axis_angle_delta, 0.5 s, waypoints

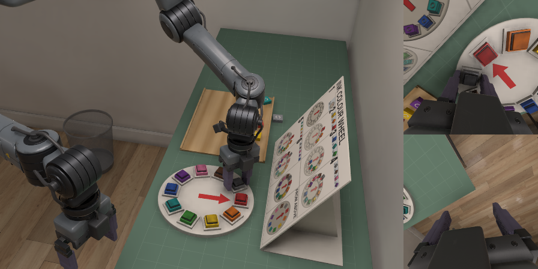R 349 -259 957, 0 0 -100, 0 -100 0, 94. L 434 185 830, 0 0 -100, -53 -85 0, 46. Base. Camera 790 -589 1641, -41 68 -61, 85 53 2

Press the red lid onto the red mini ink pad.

right position: 0.0 0.0 0.0
left position: 0.0 0.2 1.6; rotation: -0.15 -0.10 0.98 0.3
base: 0.0 0.0 0.0
